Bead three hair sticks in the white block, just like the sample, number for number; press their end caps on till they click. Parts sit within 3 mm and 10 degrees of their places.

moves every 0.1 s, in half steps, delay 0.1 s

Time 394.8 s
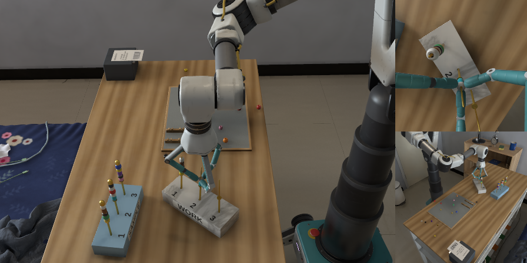C541 R497708433501600500599499484012t500487667i511506667m490506668e522636521

Rt500497500i502501500m498502500
Rt500495500i504502500m496503500
Rm496503500
hold
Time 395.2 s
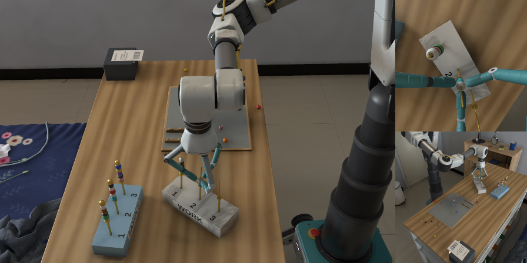C541 R497708433501600500599499484021t500482667i515508667m486509668e522636521

Ri501501500
hold
R502476498
R502448498
R502410498
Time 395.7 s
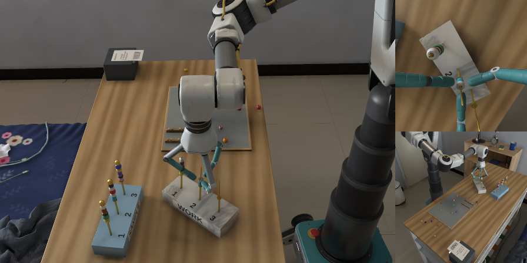C541 R497705433501600500599499484023t500482667i516509667m485509668e522634521

R502384500
R502366498e474432500
R502362498e470408502
R506374506e470396508
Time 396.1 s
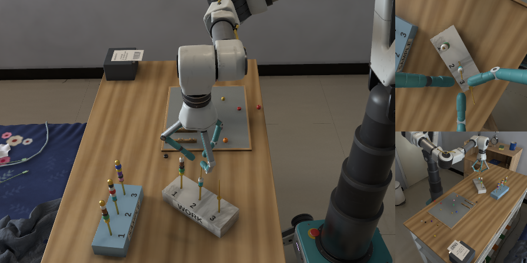C541 R497684433500600500599500484023t500482667i516509667m485509668e518624522

R512392518e476396528
R524436544e488430554
R534476570e500470576
R544518592e512508596
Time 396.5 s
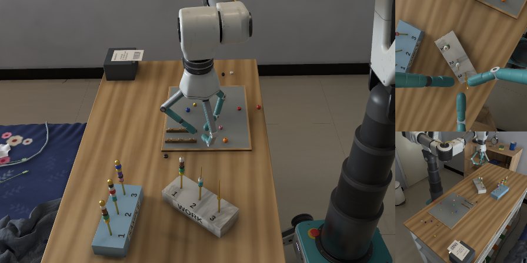C541 R500671439500600500599500484023t500482667i516509667m485509668e515610530

R548542604
R552554610
R554558612
R554558612
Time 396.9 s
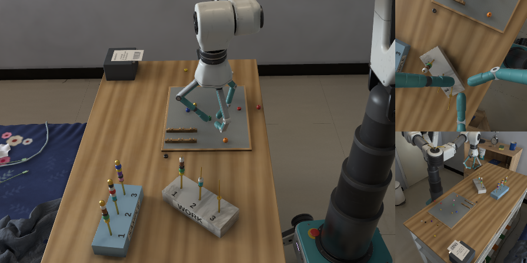C541 R508679458500600499599500484023t500482667i516509667m485509668e520615549

R554558612
R552558610
R554558610
R554558610
